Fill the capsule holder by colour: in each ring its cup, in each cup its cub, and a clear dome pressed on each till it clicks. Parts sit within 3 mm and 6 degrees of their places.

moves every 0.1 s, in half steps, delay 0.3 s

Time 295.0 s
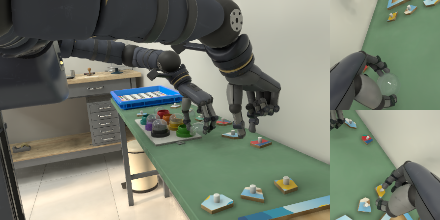C512 R538539377500600500574500567012t515528624i515566625m507544574r490541566l479539560e460482309 L519557450501600500423501564046t515485625i524424626m506423625r490458556l478459551e462502540

L483504552
L492506527
hold
hold
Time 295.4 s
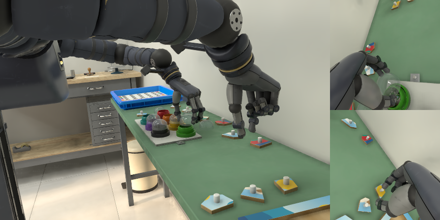C512 R538539377500600500574500567012t515528624i515566625m507544574r490541566l479539560e460482309 L514556469501600500423501564046t515485625i524424626m506423625r490457556l478459551e452500553

hold
hold
L499504502
L499510502
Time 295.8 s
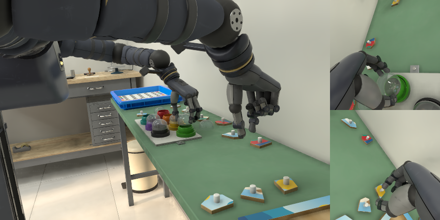C512 R538539377500600500574500567012t515528624i515566625m507544574r490541566l479539560e460482309 L513557471500600500423500564046t515485625i524425626m506423625r490457556l478459551e451500554

L500512503
L500510503
L499508502
Lt501492499i499504499m500504499
